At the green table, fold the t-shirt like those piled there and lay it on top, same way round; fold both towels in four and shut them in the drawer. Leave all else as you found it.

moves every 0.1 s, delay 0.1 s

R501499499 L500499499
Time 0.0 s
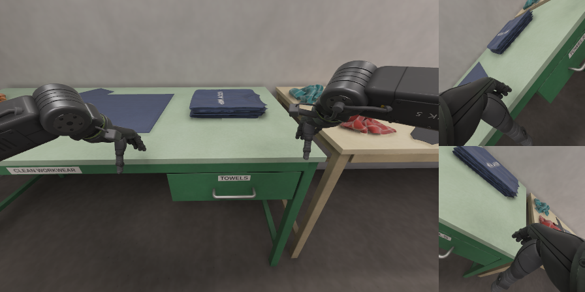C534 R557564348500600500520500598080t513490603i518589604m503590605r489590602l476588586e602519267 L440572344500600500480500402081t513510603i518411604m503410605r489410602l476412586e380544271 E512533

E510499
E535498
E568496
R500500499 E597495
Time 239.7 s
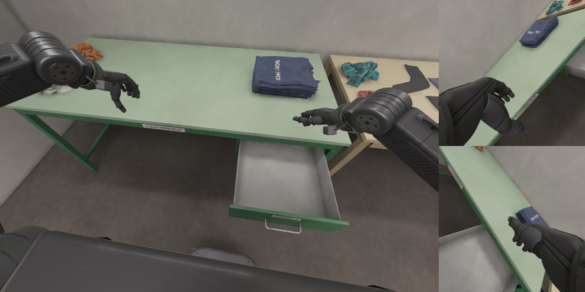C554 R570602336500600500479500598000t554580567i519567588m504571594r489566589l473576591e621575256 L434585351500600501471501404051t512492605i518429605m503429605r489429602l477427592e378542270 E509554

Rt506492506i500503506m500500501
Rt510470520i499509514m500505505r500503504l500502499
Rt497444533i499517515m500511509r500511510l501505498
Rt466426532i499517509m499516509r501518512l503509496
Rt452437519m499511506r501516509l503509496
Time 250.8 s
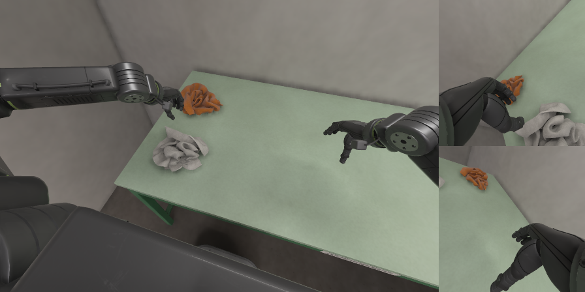C554 R585602324500600500494500600080t513489603i518589604m503590605r490590602l477585587e623575238 L465602356502600504462505408033t513483604i518439605m503437605r489435602l477434592e390542297 E517554

L521533492502497499500m500499500
L521533492502497499500
L522534492502497499500
L522534491502497499500
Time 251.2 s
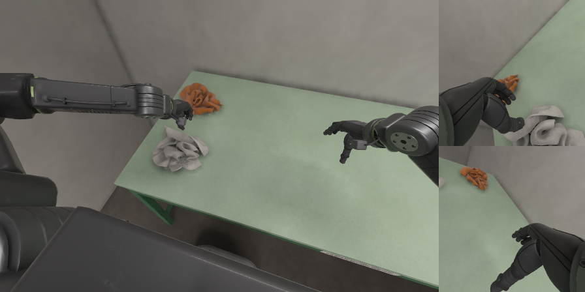C554 R585602324500600500494500600080t513489603i518589604m503590605r490590602l477585587e623575237 L471612354502600506465507407035t513484604i518437605m503437605r489435602l477434592e396544303 E517554

L522535491501497499500
L521535491501497499500
L519534492501497499500
L517533493502497499500
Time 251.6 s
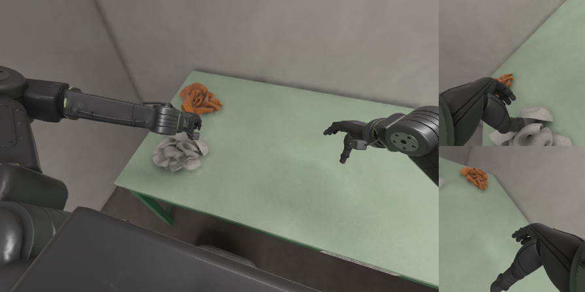C554 R584602324500600500494500600080t513489603i518589604m503590605r490590602l477585587e623575237 L478623352503600508468508406036t513485604i518437605m503437605r489435602l477434592e403549310 E517554

L513531494502497500500
L509530495502497500500e518518511
L505527497e515516508
L502525498e512513506
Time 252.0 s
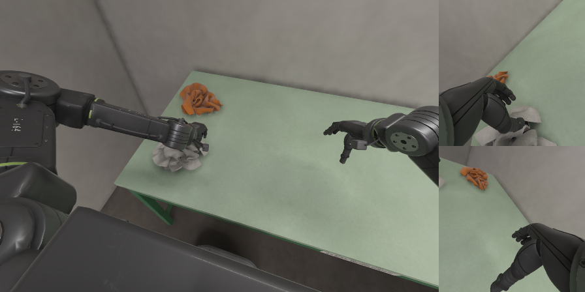C554 R584602324500600500494500600080t513489603i518589604m503590605r490590602l477585587e623575237 L483633351503599510471510405036t513485604i518437605m503437605r489435602l477434592e409555314 E517554

L500524498
L499522499
L499520499
L500518499
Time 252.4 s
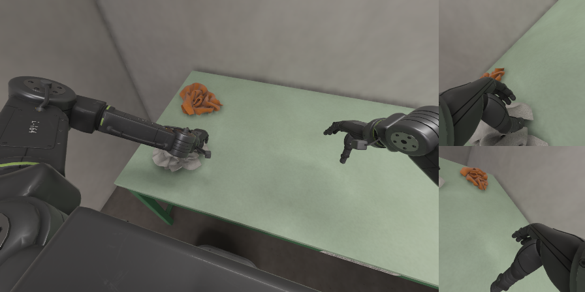C554 R584602324500600500494500600080t513489603i518589604m503590605r490590602l477585587e623575237 L484641350503599510472511405036t513485604i518437605m503437605r489435602l477434592e412559316 E517554

L500512499
hold
hold
hold
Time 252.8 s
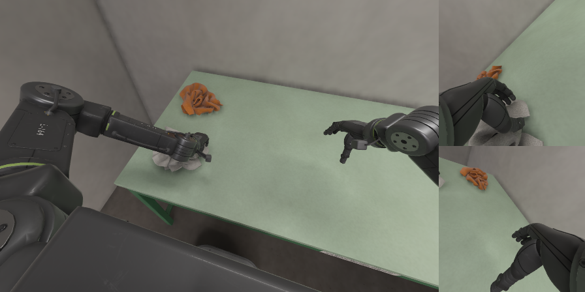C554 R584602324500600500494500600080t513489603i518589604m503590605r490590602l477585587e623575237 L484646350503599510472511405036t513485604i518437605m503437605r489435602l477434592e413562316 E517554

hold
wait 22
L500504499
L500509498
L500512498
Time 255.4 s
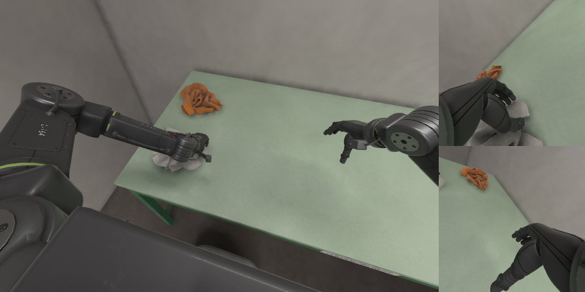C554 R584602324500600500494500600080t513489603i518589604m503590605r490590602l477585587e623575237 L484647350503599510472511405036t513485604i518437605m503437605r489435602l477434592e413562316 E517554

L500513498
L500512499
L500511499
L500510499e506504502
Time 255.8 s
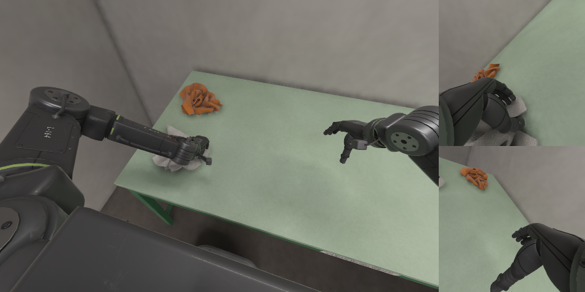C554 R584602324500600500494500600080t513489603i518589604m503590605r490590602l477585587e623575237 L484651350503599510472511405036t513485604i518437605m503437605r489435602l477434592e414565316 E517554

L499509499
L499508499
L500507499
L500505499
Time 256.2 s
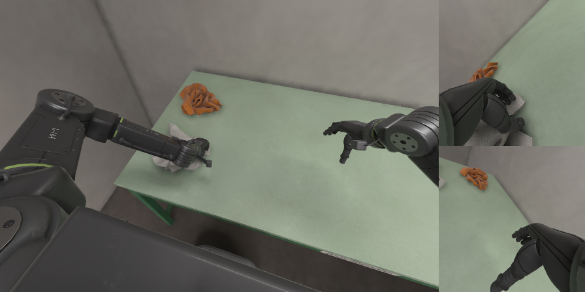C554 R584602324500600500494500600080t513489603i518589604m503590605r490590602l477585587e623575237 L484654350503599510472511405036t513485604i518437605m503437605r489435602l477434592e416567316 E517554

hold
hold
Lr500501500
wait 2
Lt500501501
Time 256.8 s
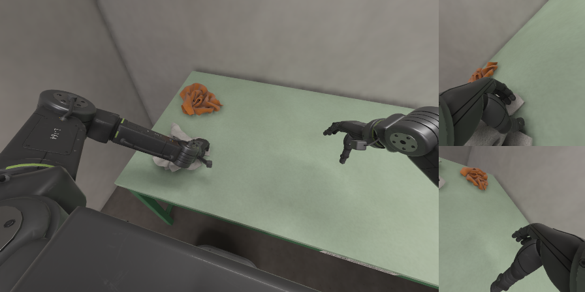C554 R585602325500600500494500600080t513489603i518589604m503590605r490590602l477585587e623575238 L484654350503599510472511405036t513485604i518437605m503437605r489436602l477434592e416567317 E517554

Lt500497500i500503500m500503500r500504500l500502500
L499502500501500499500t500496500i500504500m500505500r500505500l500504500
L500502501503500499500t500495500i500504500
L500502502504500498500i500504500m500504500r500505500l500504500
L500502502505500498500t500496500i500504500m500504500r500505500l500504500
L500503503505500498500t500496500i500504500m500504500l500504500
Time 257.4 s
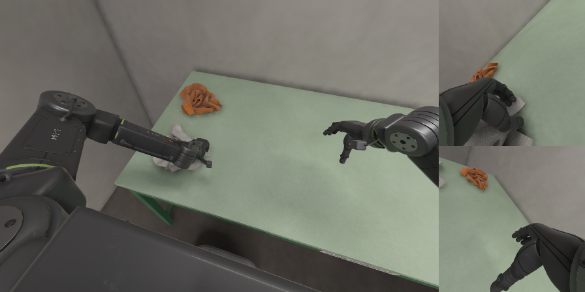C554 R585602325500600500494500600080t513489603i518589604m503590605r490590602l477585587e623575238 L484654351503599512472513405028t512482604i518441605m503442605r489440602l477438592e416568317 E517554

L500503503506500498500t500496500i500504500m500504500r500505500l500505500
L500503503509499497500t501495500i500504500m500504500r500505500l500506500
L500503503512499496500i500504500m500504500r500505500l500506500
L500503503513500496500t500496500i500504500m500504500r500505500l501506500
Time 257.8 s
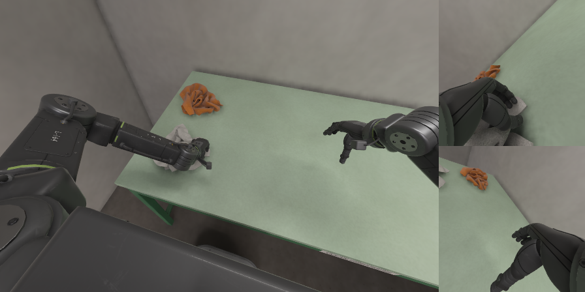C554 R585602325500600500494500600080t513489603i518589604m503590605r490590602l477585587e623575238 L484654352506598518472519406020t512479604i518446605m503447605r489446602l476444592e415570316 E517554

L500503503514500496500t500497500i500504500m500504500r500505500l501506500e502515496
L500504502514500496500t500497500i500504500m500504500r500505500l500506500
L500504502514500496500t500498500i500504500m500504500r500505500l500506500
L499503501513500496500t500498501i500505500m500504500r500505500l500506500
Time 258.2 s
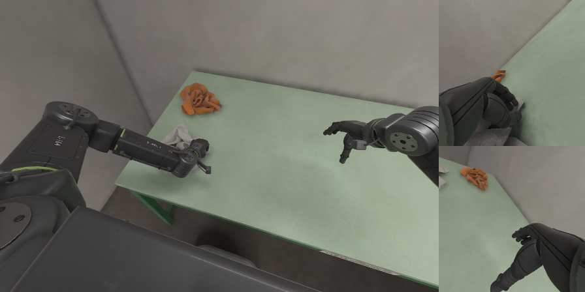C554 R585602325500600500494500600080t513489603i518589604m503590605r490590602l477585587e623575238 L485654353509594532473533409009t513472604i518451605m503451605r489451602l477451592e415573314 E517554

L499503500512500496500i500505500m500505500r500506500l500506499
Lt500499501i500505500m500505500r500506500l500506499
Lt499498501i500505499m500505500r501506500
Lt499498501i500506499m500506500
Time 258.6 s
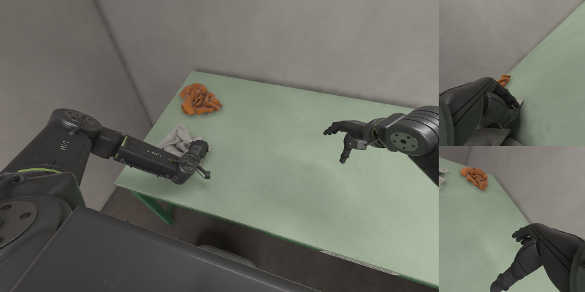C554 R585602325500600500494500600080t513489603i518589604m503590605r490590602l477585587e623575238 L485654354513589543475545414000t513468604i518456606m503455606r489457603l477458592e415577313 E517554

Lt499497500m500506499
Lt499496501r500502499
Lt499495500
L499502500t500494500
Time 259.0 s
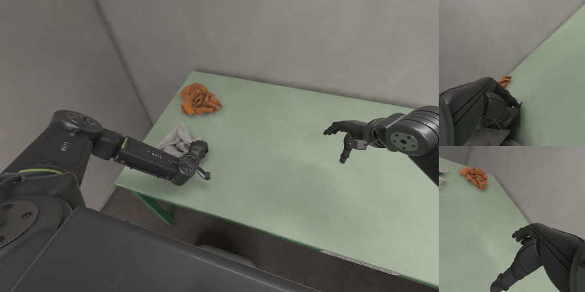C554 R585602325500600500494500600080t513489603i518589604m503590605r490590602l477585587e623575238 L485654354513588545475547415000t513466605i519458605m503459607r490461603l477460591e415578313 E517554

Lt501488495i498507497m501506497
Lt503472487i497516493m502509495
Lt506461476i496523488m502512493
Lt507463476i497525487
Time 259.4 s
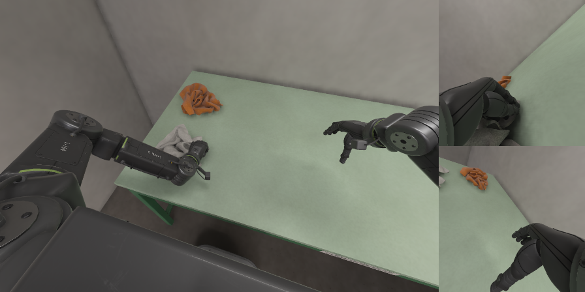C554 R585602325500600500494500600080t513489603i518589604m503590605r490590602l477585587e623575238 L485654354513588545475547415000t512461604i518456606m502461606r490462602l477460591e415578313 E517554

Lt507467478i496522488
hold
hold
L499498499m502511493
L500495499
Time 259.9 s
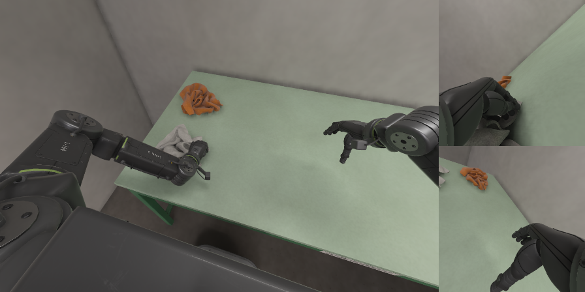C554 R584602325500600500494500600080t513489603i518589604m503590605r490590602l477585587e623575238 L485654354513588545475547415000t511453602i518460605m503462605r490462602l477460591e415578313 E517554

L500491499
L501488499
L501486499e499492503
L502484499
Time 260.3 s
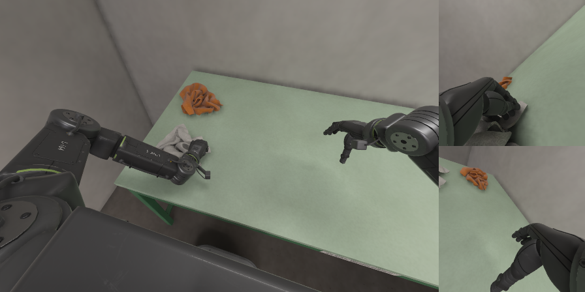C554 R584602324500600500494500600080t513489603i518589604m503590605r490590602l477585587e623575237 L485652353513589545475546415000t511453602i518460605m503462605r490462602l477460591e414577312 E517554

L504482499499500500500
L505481499498500501500
L506479499497500501500
L507477498496500501500
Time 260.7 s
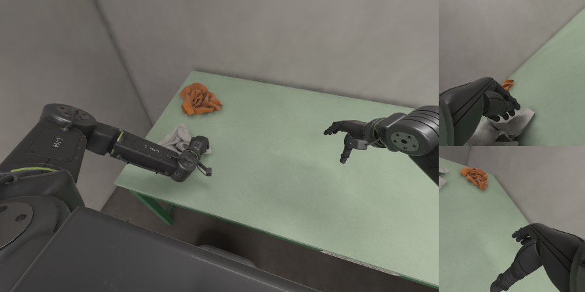C554 R584602324500600500494500600080t513489603i518589604m503590605r490590602l477585587e623575237 L486646353513589543475545414000t511453602i518460605m503462605r489462602l477460591e414574313 E517554

L509474499495500501500
L511473498495500501500t501510503i500498500m500496500r500496500l500496500e501483506
L513471498495500502500t501511504e504481508
L513471499496500502500t500510503e505482508
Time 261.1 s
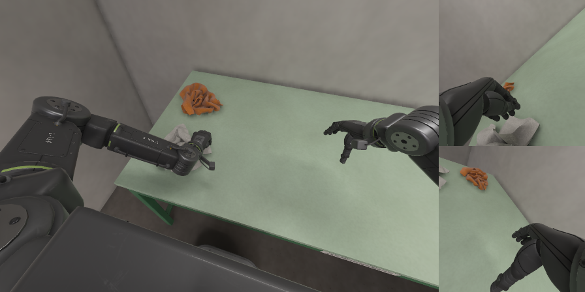C554 R584602324500600500494500600080t513489603i518589604m503590605r490590602l477585587e623575237 L489639353512591539475541412000t512454602i519458605m503461605r490460602l477459591e413569314 E517554

L510478499t500507502i500501499
Lt499509502i501500500m500499501
L502494499t499506501i500501500
Li500501500
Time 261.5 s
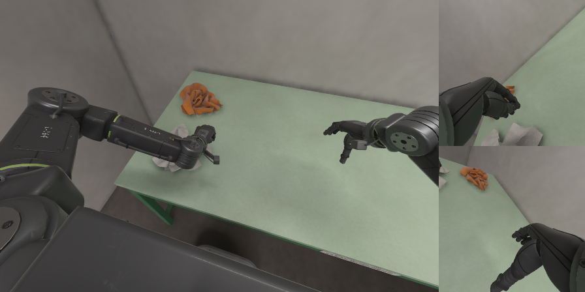C554 R584602324500600500494500600080t513489603i518589604m503590605r490590602l477585587e623575237 L492632353510593536474538411000t512456602i520458605m503459605r489458602l477456591e414565316 E517554

Lt498506501m500499500
Li501500500
Lt498505501m500499500
Lt498504501
hold
Lt497504501
hold
Li501499501
hold
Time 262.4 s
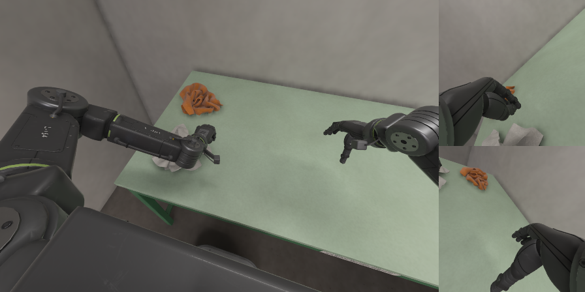C554 R584602324500600500494500600080t513489603i518589604m503590605r490590602l477585587e623575237 L492632353510593536474538411000t512456601i521459605m503460605r489458602l477456591e414565316 E517554

Lt497505501
Lt496506501
Lt496505501
hold
Lm500499500
hold
Lt496504501
hold
hold
hold
Li501499501
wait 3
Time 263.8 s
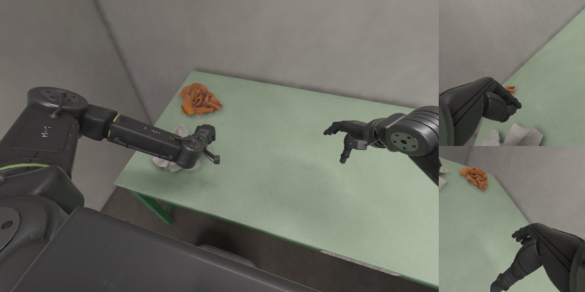C554 R584602324500600500494500600080t513489603i518589604m503590605r490590602l477585587e623575237 L492632353510593536474538411000t512458601i522459605m503460604r489458602l477456591e414565316 E517554

hold
Li501498501
hold
Lm500499501
hold
hold
Lt495504500
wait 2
L498499499498507501500t495506502i500497501m499497501r500498501l500498501
L496499500497515502500t495516503i501490502m499491501r499489501l497490502
L495499501496521503500t495527503i501480502m498478503r500480501l499482501
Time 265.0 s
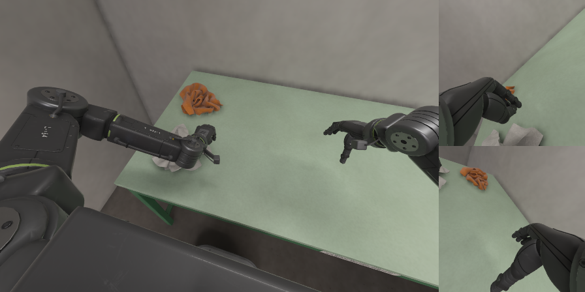C554 R584602324500600500494500600080t513489603i518589604m503590605r490590602l477585587e623575237 L492632353511593536473537411000t512458600i522457606m503460605r490458602l477456592e414565316 E517554

L494499501495523504500t496529502i500479501m499476502r500484500l500484500
L494499502495523504500t500518500i499483500m501486499r501491499l502487499e486481494
L495499501494524504500t501508500i499492498m502493498r500493499l501493499e488480495
L495499501495524504500t502502501i499492498l501496499e492480497
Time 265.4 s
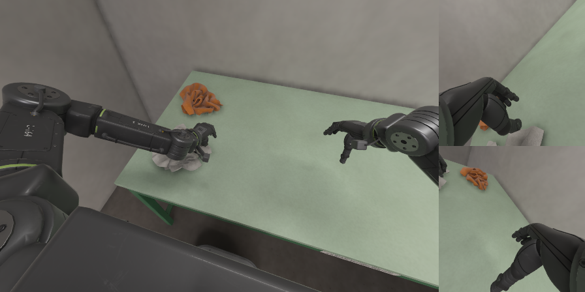C554 R585602324500600500494500600080t513489603i518589604m503590605r490590602l477585587e623575237 L491632353514595528452531418035t508486603i522439609m502438607r489440603l476438593e408560313 E517554

L495499501495524504500t502500501i498495498e495483498
L495499501495524504500t502499501i498498498r500499500e498483500
L495499502495524504500
L496499502494524503500t501499500i499502499
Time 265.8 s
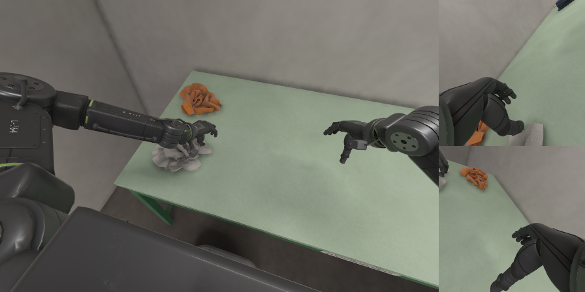C554 R584602324500600500494500600080t513489603i518589604m503590605r490590602l477585587e623575237 L490632353516597519430524432042t510488604i520433607m503435605r489435602l477434592e406554312 E517554

L496498502495524503500t501499500i499501500
L496498502496523504500
L496498502498523504500
L495499502499522504500t501499501i499500500e521481511
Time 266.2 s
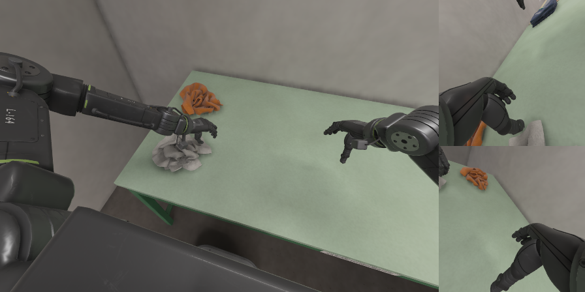C554 R584602324500600500494500600080t513489603i518589604m503590605r490590602l477585587e623575237 L489632354516598509414518452040t511487604i519435606m503435605r489435602l477434592e409546315 E517554

L494500501500522505500e518488509
L493502501499523506500e514494507
L493503500499523506500e513500507
L494503501499523506500e511503506
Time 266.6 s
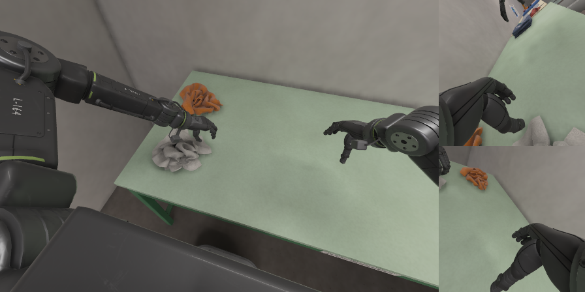C554 R584602324500600500494500600080t513489603i518589604m503590605r490590602l477585587e623575237 L487632355513599505405514474039t512486605i518435606m503435605r489435602l477434592e415541318 E517554

L494504501500522505500e510508506
L495504501500522505500e510510506
L495504501500523505500e510513506
L496505501500523505500e510516506
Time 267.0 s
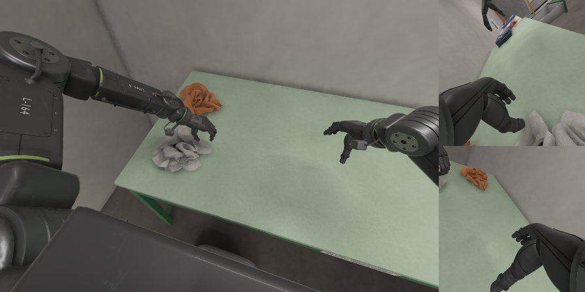C554 R584602324500600500494500600080t513489603i518589604m503590605r490590602l477585587e623575237 L485634355508600502400508498039t512486605i518435606m503435605r489435602l477434592e418542319 E517554

L497506501500523505500e511517506
L498507500500522505500e512517506
Re499501502 L498508499500521505500e513519506
L499512499500515503500e510521504
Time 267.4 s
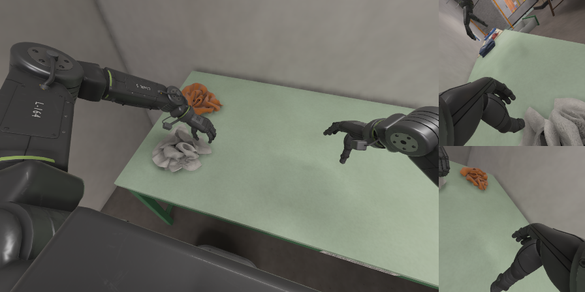C554 R584602324500600500494500600080t513489603i518589604m503590605r490590602l477585587e623575237 L484636355503600500403503523039t512486605i518435606m503435605r489435602l477434592e421547321 E517554

L499517499500509502500e507522502
L499524499e509525503
L499530499e510525502
L500531499e510524501
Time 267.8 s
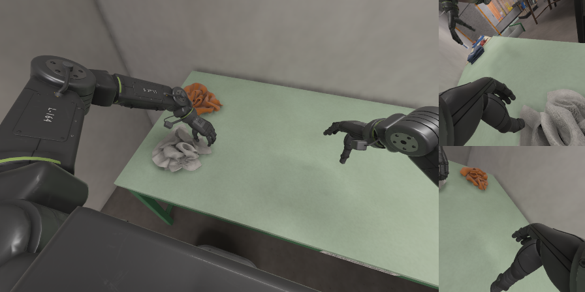C554 R584602324500600500494500600080t513489603i518589604m503590605r490590602l477585587e623575237 L484641355500600500407500536039t512486605i518435606m503435605r489435602l477434592e423554322 E517554

L500529499
L500523499
L499517499
L499513499
